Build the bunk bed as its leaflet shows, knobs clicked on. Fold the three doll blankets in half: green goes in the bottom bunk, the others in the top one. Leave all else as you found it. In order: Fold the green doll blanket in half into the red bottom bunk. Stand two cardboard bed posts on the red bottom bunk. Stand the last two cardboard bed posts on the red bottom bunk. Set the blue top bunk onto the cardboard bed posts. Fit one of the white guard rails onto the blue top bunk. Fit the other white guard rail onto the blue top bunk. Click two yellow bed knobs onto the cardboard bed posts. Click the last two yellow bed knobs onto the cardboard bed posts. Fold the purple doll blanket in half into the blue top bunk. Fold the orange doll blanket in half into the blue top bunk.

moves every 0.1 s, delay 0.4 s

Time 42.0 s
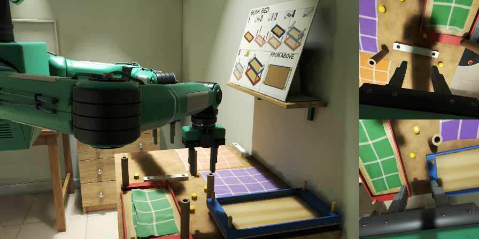C515 R513588444500600499597500523049e470525363 L485588502500600499403500477049e439538583

R507510522 L528510514
R505508517 L521508511
R503506511 L515506508
R501503506 L507503504
hold
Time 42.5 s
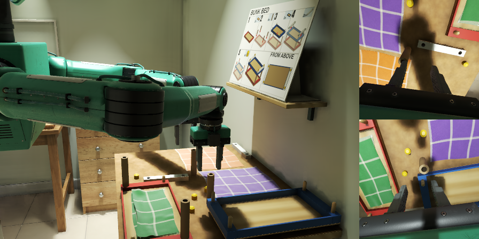C515 R519594459500600499597500523049e476528378 L504593512500600499403500477049e440540580

hold
hold
hold
R499502500 L499503500
R499506500501500500497 L499506500500500500497
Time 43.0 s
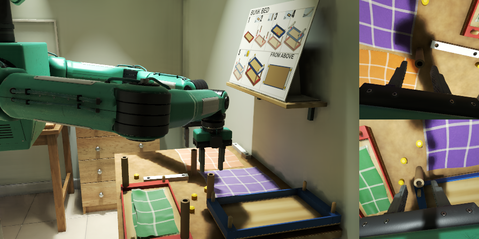C515 R521596463500600499597500523049e477529381 L510596515500600499403500477049e441540579

R499510500 L498510500e501503497
R499513500 L498513499
R498516500 L498516500
R499518500500500499495 L498518500500500500496
R499516500 L499517500
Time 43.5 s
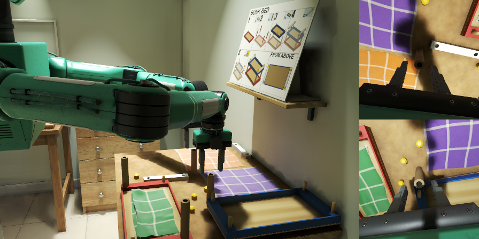C515 R521598463500600500597500523046e477531380 L510598515500600499403500477046e441541579

R499514500 L499515500
R499511500 L499511501
R499508501 L499508501
R498504501
L498500500
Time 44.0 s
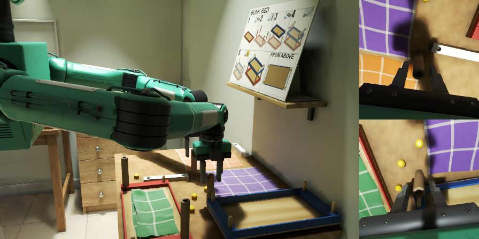C515 R521608463501600500597499523041e477535381 L510607515500600499403500477042e440546578

hold
hold
R499499500500500500460 L499499501500500500460
L499499501500500500460
L499499500500500500467
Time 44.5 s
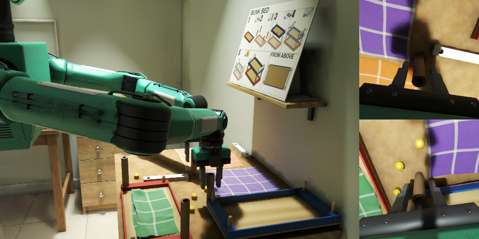C515 R520611463501600500597499523041e477536381 L509611515500600499403500477042e440547578

L499499500
hold
hold
hold
hold
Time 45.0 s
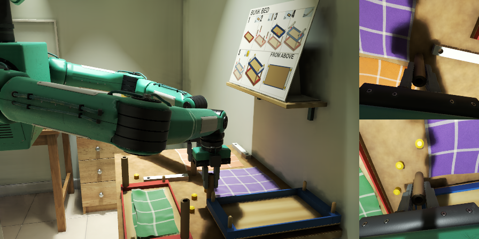C515 R521611463501600500597499523022e477536381 L510611515500600499403500477022e440547578

R499491500e502493503 L499491500
R499483500e502489502 L499483500
R499475501e501491501 L499476501500499499500
R498472500500500501500e501491501 L498473500
R495473498e500490498 L497474498
R490477495e498491493 L495479496
R481480490e495492486 L491482492
R472481486e492490479 L486483488
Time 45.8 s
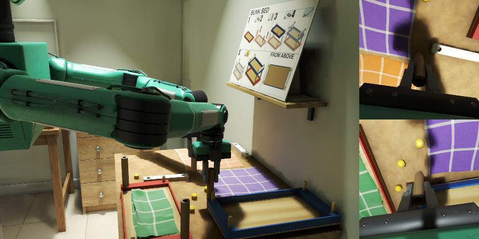C515 R520603463501600500597499523022e477531381 L510603515501600499403501476022e440543579

R465484482 L483485485
R462486479 L482487484e503495496
R461488477 L482489483e503495495
R462491477 L481493483e503497495
R466495477 L483496484e503501494
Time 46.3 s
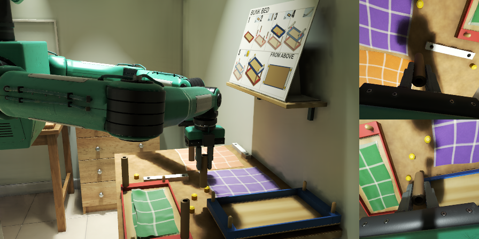C515 R511592457500600500597499523022e473526370 L505592511501600500403501476022e441539579

R471497477 L485496486e502502495
R474499476 L486498488e502502495
R475499475 L487498489e502502495
R477499474 L487498489e502502495
R478499472 L487498488e503499494
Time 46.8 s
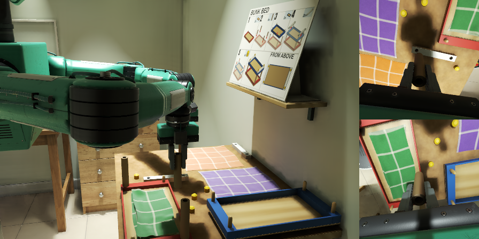C515 R491587444500600500597500523022e463524353 L496588501501600500403501476022e442537577

R479499469 L487499488e503499494
R480499468 L487499489e502502495
R481499467 L488499490
R483499466 L488499490
R485499467 L489498490
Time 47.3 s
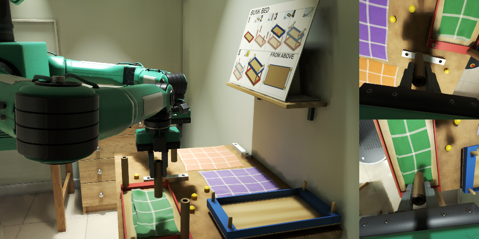C515 R479587429500600500597500523022e450524338 L489588494501600500403501476022e443537575

R487499470499500500500 L491498491
R490499476 L493499494
R493499484 L495500496
R496499492 L497499499
hold
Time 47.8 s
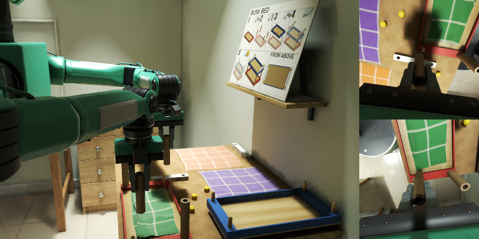C515 R470588410500600501597500523022e430525324 L483587488501600500403501476022e444538572

L499499501
hold
R498500501
R498502501 L498502501
R498505501 L498505501
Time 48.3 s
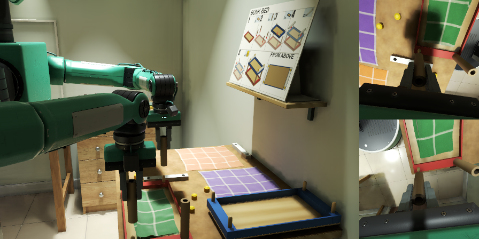C515 R468588403500600500597500523022e425526321 L482588486500600500403500476022e445538572

R498509501501500499500 L499509501500500501500
R498512501 L499512501
R498513501 L498513501
R499512501 L498512501500501500500
R499509501 L499510501
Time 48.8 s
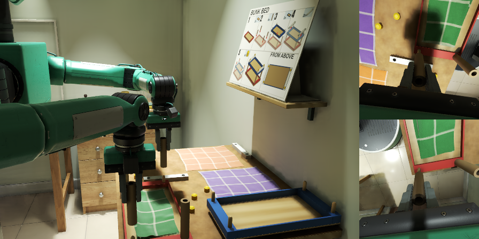C515 R468590403500600500597500523022e424526321 L482590486500600500403500476022e445540572

R499506500 L499507500
R499503500
hold
L499499501
hold
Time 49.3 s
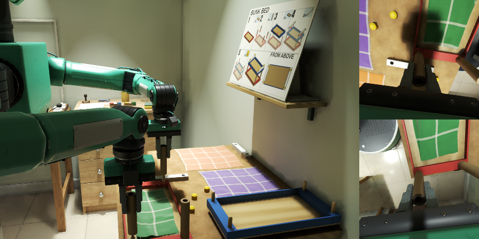C515 R468597403500600501597499523022e425527321 L482597486499600500403499477022e444543571

L499500501
R499501501 L498501501
R499503501499500500500 L498503501
R499503501 L499504501
R499503501 L499505501
R498504500 L499504501
R498504500 L499504501
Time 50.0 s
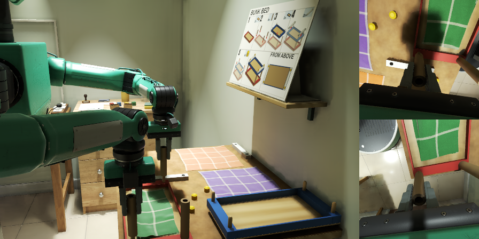C515 R468598403500600501597499523022e425528322 L482597486499600500403499477022e444544571

R499504501 L499504501
R500504501 L499504501
R499504501 L499504501
R498504501 L499505501
R499504500 L499505500
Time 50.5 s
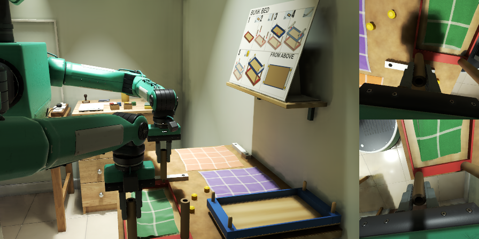C515 R468601403500600500597500523022e426528322 L482600486499600500403499477022e444546571

R499504500 L499504500
R499504501 L498504501
R499504501 L498504501
hold
hold
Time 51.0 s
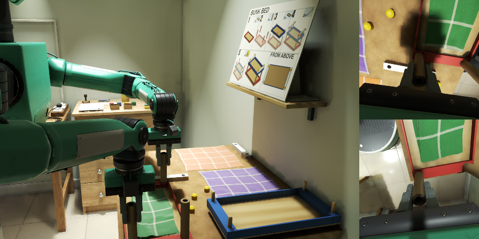C515 R468603403500600500597500523022e426529322 L482603486499600500403499477022e443547571

R499500501500500500523 L499503501500500500523
R499500501500500501500 L499502501
hold
R498498500
hold
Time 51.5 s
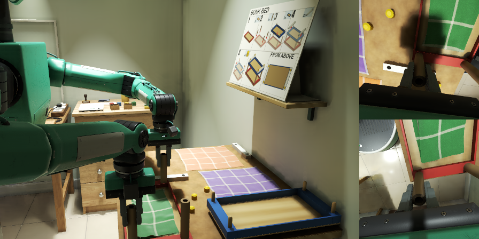C515 R468604403500600500597500523022e427529322 L482604486500600500403500477026e443548571

hold
hold
R499491501 L499491501
R499481501500500499503 L499482500500500500503
R499472501 L499472500e504483499
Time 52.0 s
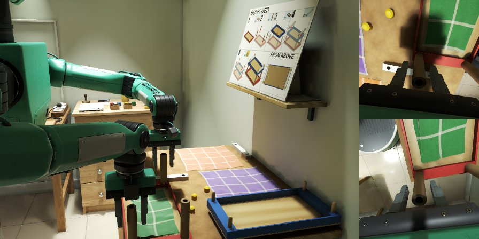C515 R468605403500600500597500523045e426529322 L482604486500600500403500477045e443548571

R499468501500500500505 L498468500500500500503
R500472501 L499473501
R501480501499501500500 L500483502500500500503
R505488502499503500500e506496502 L502492505
R508494502500505500500e508496503 L504498508
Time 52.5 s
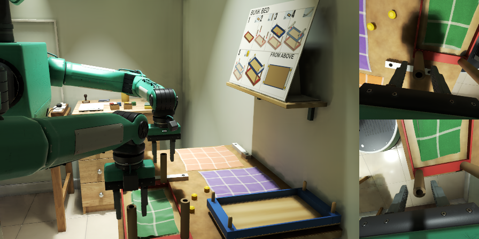C515 R468596403500600500597500523050e425527321 L482595486500600500403500477051e444541572

R513496502500508500500e511498505 L506500512
R518496502500511500497e513499505 L508500516500500500505
R521496503500513500500e515499508 L510500519
R524497504500514499500e516499509 L512500522500500500503
R526497503500516499500e517499510 L513500524
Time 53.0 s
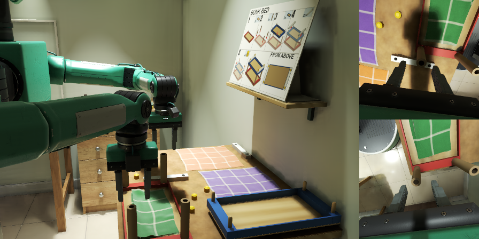C515 R471588404500600500598500517050e427525323 L483589489500600500403500477054e444539574

R528497503500517500500e518499511 L514500526500500499503
R529497504500518500500e520497513 L515500527
R529498504500518499500 L515500528
R528498504500518499500 L515500528
R527499504500517499497 L515501528501500500505
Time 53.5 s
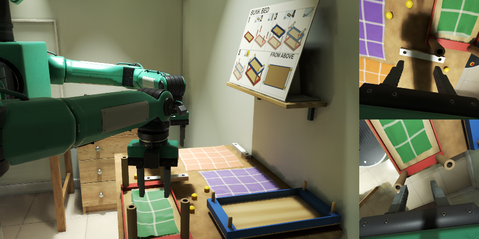C515 R485586405500600500599500490047e436525327 L490590500500600500403500477065e441538580

R526498504499516499500 L515501527
R523498504499516499500 L514501526500500500503
R521499504500515499500 L514502526
R520500504500514500500 L514503526500500500503
R519502504500514500500 L513506526
